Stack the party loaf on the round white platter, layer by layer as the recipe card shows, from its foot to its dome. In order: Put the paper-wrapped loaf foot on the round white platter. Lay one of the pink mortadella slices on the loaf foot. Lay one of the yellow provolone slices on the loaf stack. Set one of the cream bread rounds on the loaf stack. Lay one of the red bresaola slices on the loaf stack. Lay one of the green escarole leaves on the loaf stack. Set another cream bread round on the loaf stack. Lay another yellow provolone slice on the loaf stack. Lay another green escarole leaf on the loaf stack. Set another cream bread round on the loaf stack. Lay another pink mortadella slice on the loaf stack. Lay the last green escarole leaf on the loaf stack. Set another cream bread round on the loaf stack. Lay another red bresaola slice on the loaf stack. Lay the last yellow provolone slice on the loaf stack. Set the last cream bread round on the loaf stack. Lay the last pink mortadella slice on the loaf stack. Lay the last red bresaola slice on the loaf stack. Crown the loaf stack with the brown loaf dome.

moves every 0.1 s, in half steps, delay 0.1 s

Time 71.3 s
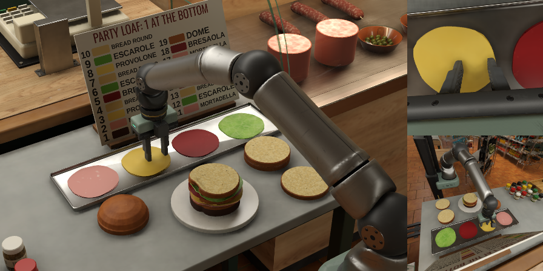C535 R464763603500600500585500553037e522668544

R500516500500500500495
hold
hold
hold
R502516499499500498492
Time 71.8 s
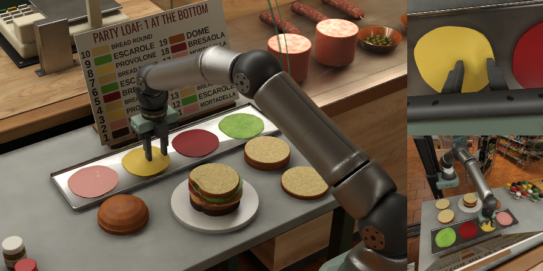C535 R464763603500600501584500553034e522667544

hold
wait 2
R502512499
R502504499500500500496
R502500499500500500509
hold
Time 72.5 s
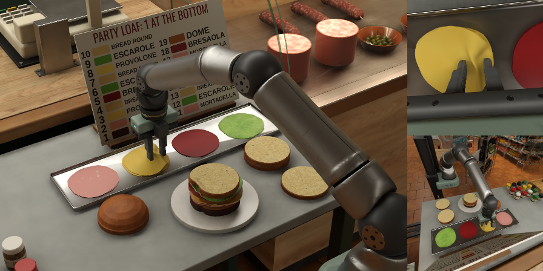C535 R464763603500600501584500554025e522667544

R500500500500500500490
R500500500500500500490
R500500500500500500492
hold
hold
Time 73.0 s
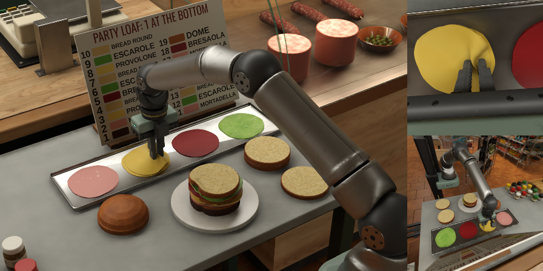C535 R464762603500600501584500554010e522667544

R500498500
R500496500
R500496500
R498498501500500500497
R498498501500500500497
R500498500
